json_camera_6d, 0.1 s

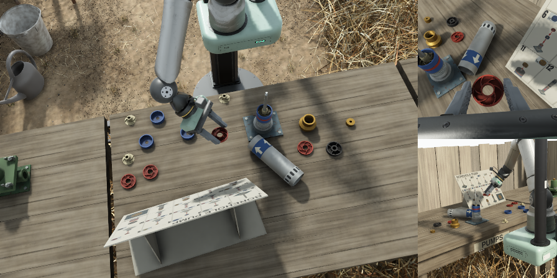R 32 -20 1094, 71 53 47, -37 84 -39, 51. Base. Camera 1124, -8 -45 -89
{"arm": {"position": [0.032, -0.020, 1.094], "rotation": [0.602, -0.104, -0.792, -0.372, 0.841, -0.393], "gripper": 0.051}, "base": [0.000, 0.000, 0.000]}

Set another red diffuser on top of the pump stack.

{"arm": {"position": [0.057, -0.054, 1.067], "rotation": [0.602, -0.107, -0.791, -0.367, 0.843, -0.393], "gripper": 0.034}, "base": [0.000, 0.000, 0.000]}
